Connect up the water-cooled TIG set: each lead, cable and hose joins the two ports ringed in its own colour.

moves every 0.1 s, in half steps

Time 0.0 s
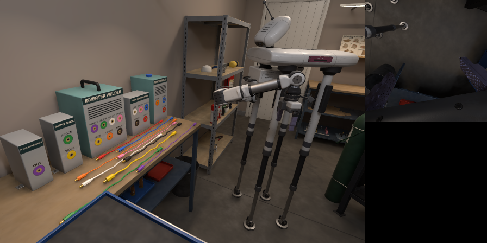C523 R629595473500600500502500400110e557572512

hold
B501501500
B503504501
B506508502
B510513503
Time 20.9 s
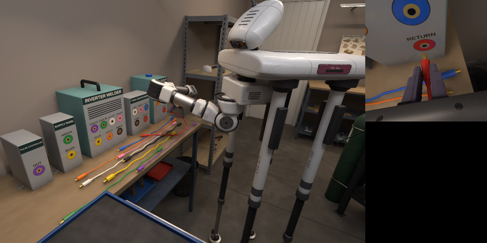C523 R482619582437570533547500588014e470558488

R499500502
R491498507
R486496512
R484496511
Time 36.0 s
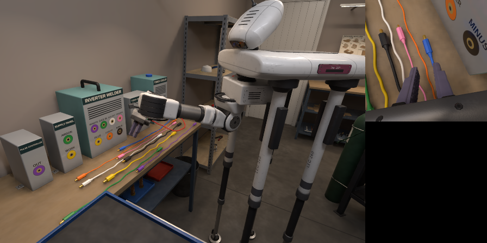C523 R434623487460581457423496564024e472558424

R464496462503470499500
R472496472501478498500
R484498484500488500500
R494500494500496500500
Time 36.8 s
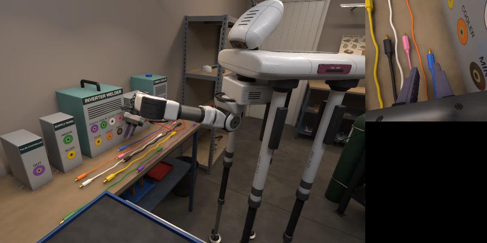C523 R428623481467582453416497554024e473559423

R473534486498512496500
R470542484498516496500
R476542486499514497500
R486538492500508500500
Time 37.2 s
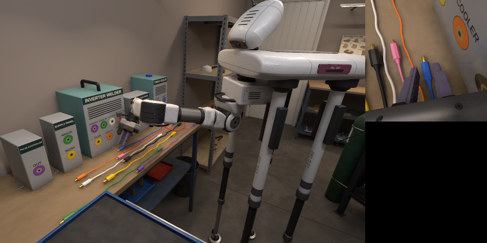C523 R422632478464582455422500562024e473563421

R495530497500504500500
R498522499
R500512500
hold
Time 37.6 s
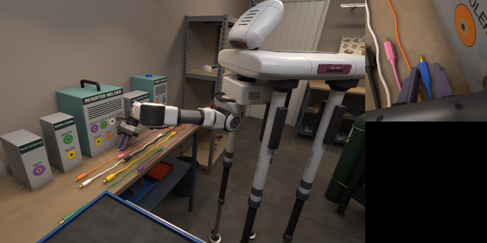C523 R422636478464582455422500563024e472565421

hold
R500500500500500500476
hold
hold
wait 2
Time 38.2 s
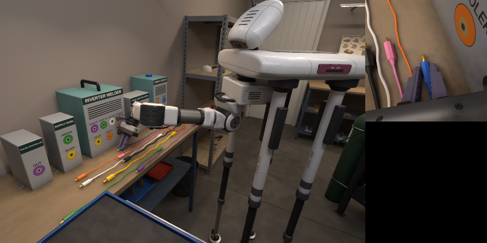C523 R422636478464582455422500563014e472565421

hold
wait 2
R503480499
R505458496500502500500
R504430489500510500500
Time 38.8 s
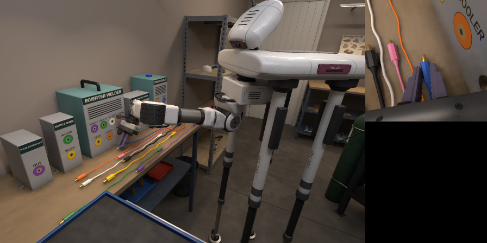C523 R422632478463582456423500563014e473563420

R501408482500518500500
R501394479500524500500
R499390478500528500500
R497390477500530500500
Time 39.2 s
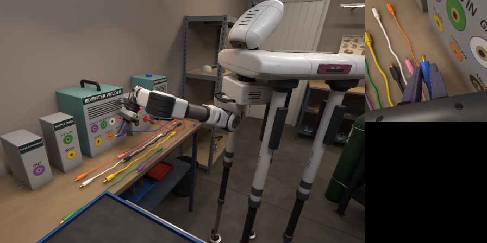C523 R422610474456582462434500575014e482551412

R497390477500530500500
R499390478500528500500e542482460
R505398480500528500500e531506460
R525434494500530500500e527512462
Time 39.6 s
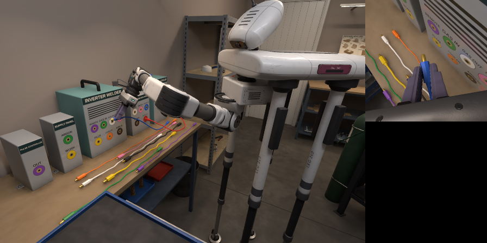C523 R423587469449582473452500588014e491547403

R549476511500532500500
R571518528500532500500
R583542540500532500500
R587552549500532500500
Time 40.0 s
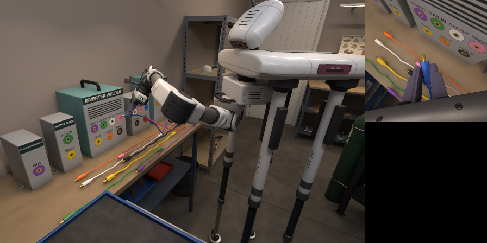C523 R437588474444581485474500597014e496550396

R587550557499532497500
R585540569499534497500
R578528581501534498500
R569514592501532498500
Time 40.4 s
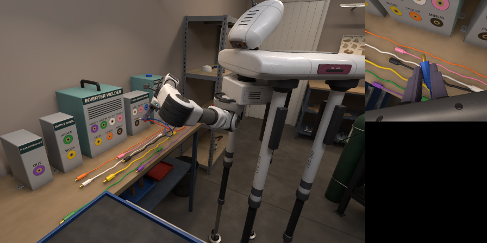C523 R455596489442581499499500600014e493552398

R561506601501532498500
R549504606500534500500
R534504611500536500500
R510506613501536498500e448506580
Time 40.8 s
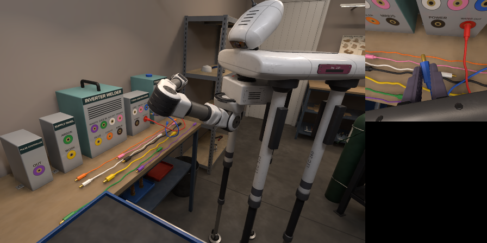C523 R465597511444582513524501597014e482548413

R486510613501534498500e451518575
R463512609502534501500
R454512601502532501500
R460510576502524501500
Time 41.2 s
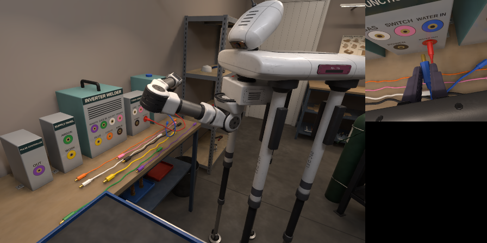C523 R460600534449582526547501588014e473552429

R470508550502516501500
R484504523
hold
R498500499500500500500
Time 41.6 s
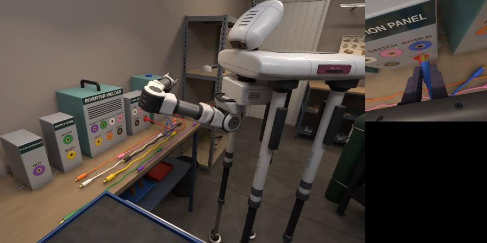C523 R456601541451582530553500585014e470554433

hold
R497500501
R490498506
R483498509
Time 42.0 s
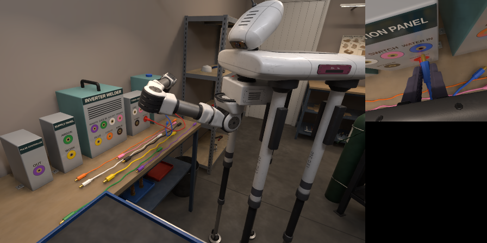C523 R455601542451582530553500585014e470554433

R480500509
R484500507
R487498506
R489500507
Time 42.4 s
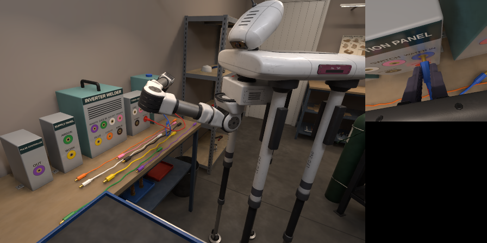C523 R452600543451582530553500585014e470555434

R491502504
R493502503
hold
hold
R490502506
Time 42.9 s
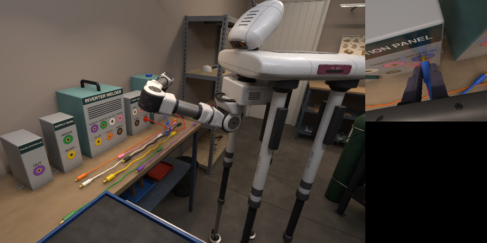C523 R451600543451582530553500585014e470555435

R483502509
R479502511
R476502513
R472502516
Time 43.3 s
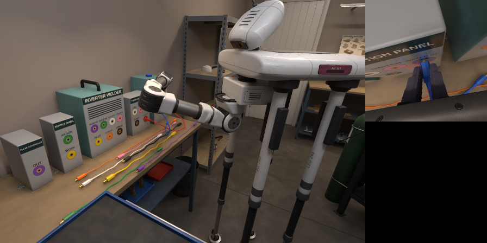C523 R450600544452583529553501585014e469555436

R470502515
R472502516
hold
R473502514
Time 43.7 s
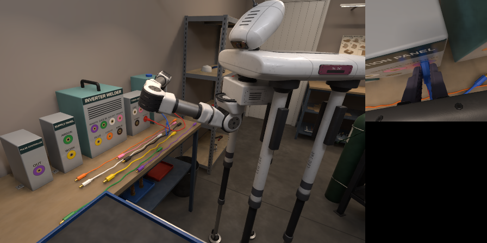C523 R449600545454584528553501585014e469555437

hold
R477502512
R487502506
R500502500
R502502497
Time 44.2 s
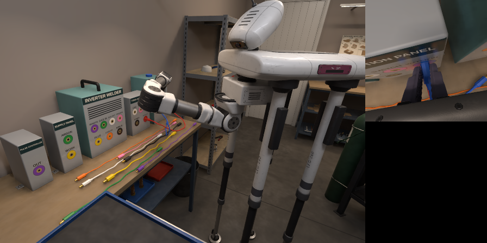C523 R449600545452583530553500585014e469555436

hold
hold
R503502499500500500510
hold
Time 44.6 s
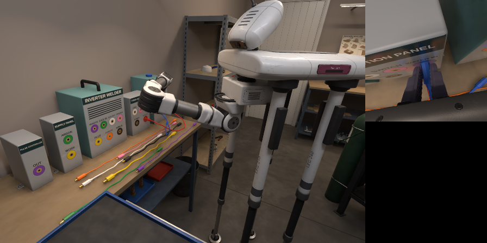C523 R449600545451582531553500585014e469555436

hold
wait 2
R500500500
hold
hold
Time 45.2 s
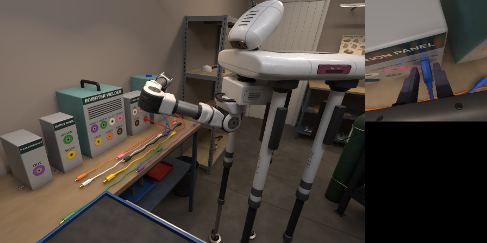C523 R450601544451582530553500585024e469555435

R507484497
R516468493500504500500
R539462493500512500500
R561466495500522500500
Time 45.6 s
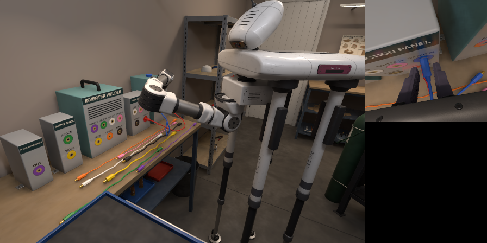C523 R454595543452582532556500583024e471553434

R573474499500532500500
R573484506500536500500
R564484522500538500500
R551484535501538498500
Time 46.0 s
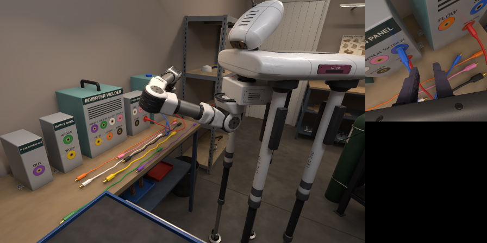C523 R469591545462582543575501566024e471553431

R538502539501538498500
R525526536500538500500
R518550529500538500500
R512564523500538500500
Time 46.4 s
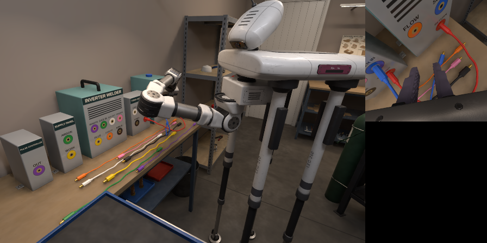C523 R475595552475582552591500542024e468560434

R512574519501538498500
R511578516501538498500
R511580516500538500500
R510576518500536500500
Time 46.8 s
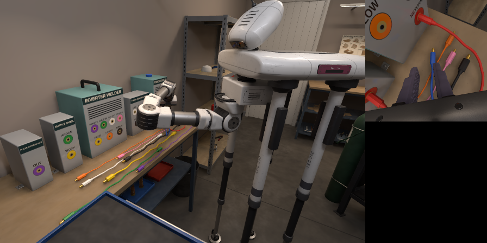C523 R477610556489582556598500519024e466574434

R508564514500530500500
R507546509500522500500
R504524505500512500500
hold
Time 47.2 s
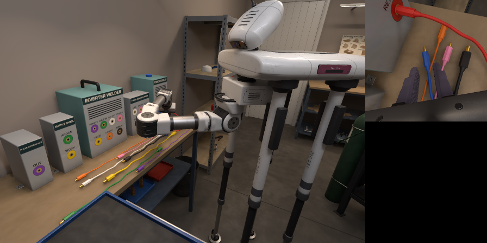C523 R479622558501582557600500499024e465582435

hold
hold
R497510512
R495524527500502500500
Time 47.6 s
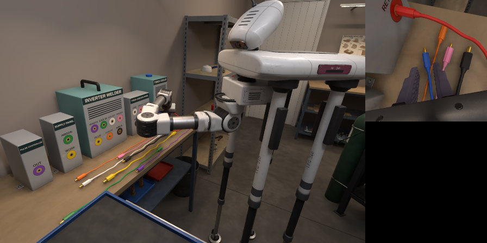C523 R479623559501582557600500498024e465582436

R494538538500504500500
R493546540500504500500
R495544527
R498536511
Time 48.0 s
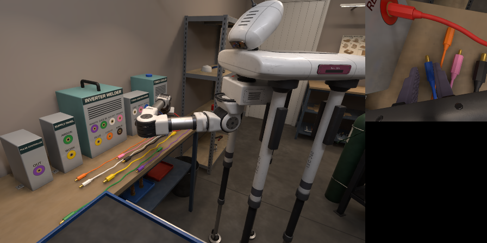C523 R478633567503582557600500495024e463587443

R499520502
hold
R493500500
R486502501
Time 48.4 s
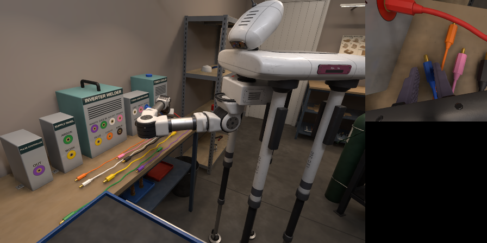C523 R477634567502582557600500495024e463588443

R486506501
R491510499
R496508500
hold
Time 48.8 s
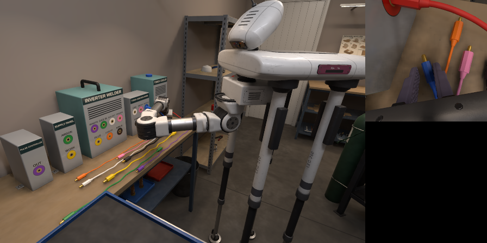C523 R475636567502582557600500496024e464589443

hold
hold
R500500500500500500476
hold
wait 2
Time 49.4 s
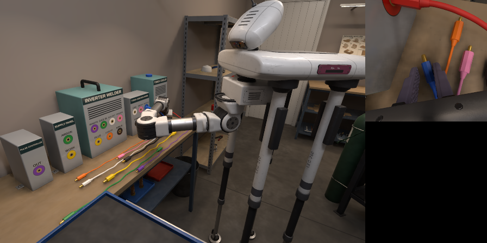C523 R475636567502582557600500496018e464589443

hold
hold
hold
hold
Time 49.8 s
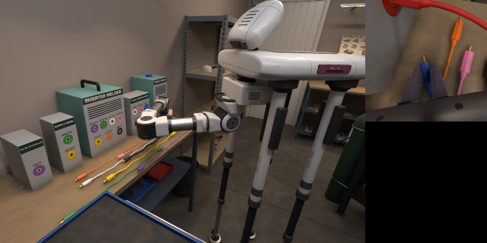C523 R475636567502582557600500496014e464589443

R504482498
R512462495500498500500
R535448484500486500500
R559444472500474500500
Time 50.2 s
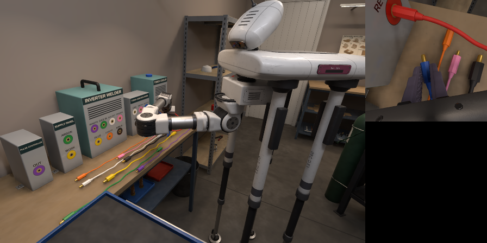C523 R480628565498582557600500503014e464585442

R574446465500466500500e502458501
R581448465500462500500e499460513
R582450467500460500500e498450531
R581454474498460499500
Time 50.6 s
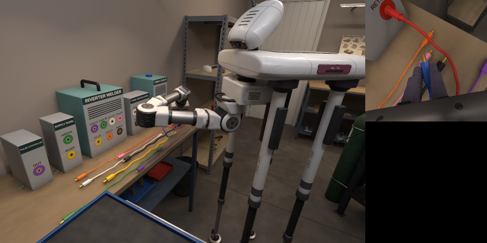C523 R497617557482582555595500530014e463575444

R570462495498460499500
R553472520498460499500
R510476546500462500500
R468474562500462500500
